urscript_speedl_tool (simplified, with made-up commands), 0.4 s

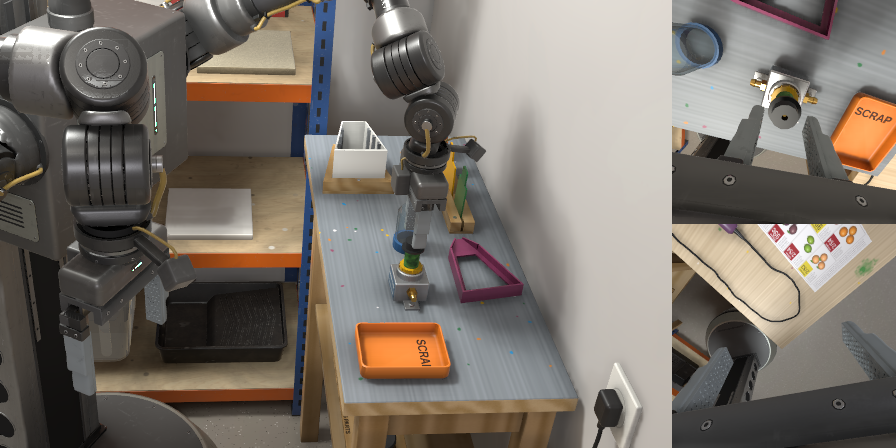R -172 635 714, 0 100 0, -42 0 -91, 110. L 179 808 1207, 0 100 0, 17 0 -99, 40. Base. Camera 926, 4 55 83, 100 -7 0

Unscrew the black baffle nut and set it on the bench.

right: speedl(in_tool([0.000, 0.000, 0.000, 0.00, 0.00, 0.00]), a=5)
right: rq_move(0)
left: speedl(in_tool([0.000, 0.002, 0.028, 0.01, 0.00, 0.04]), a=5)
left: rq_move(220)
set_base([0.000, 0.000, 0.000])
